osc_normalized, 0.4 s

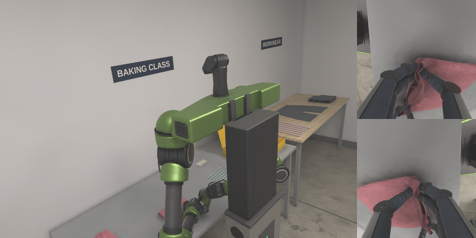R 293 -79 33, 25 14 -96, -96 17 -23, 0, tips 0 -13 146, 12 5 147, -12 3 147. L 290 63 31, 26 -13 -96, 95 20 23, 2, tips 0 14 146, 12 -4 146, -12 -4 147. Base. Camera -571 733 1040, 73 -61 -32, -66 -74 -10

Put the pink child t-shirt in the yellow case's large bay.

[0.058, -0.002, 0.184, 0.000, 0.000, 0.000, 1.00, 0.000, 0.000, 0.000, 0.000, 0.000, 0.000, 0.000, 0.000, 0.000, 0.056, -0.006, 0.183, 0.000, 0.000, 0.000, 1.00, 0.000, 0.000, 0.000, 0.000, 0.000, 0.000, 0.000, 0.000, 0.000, 0.000, 0.000, 0.000]
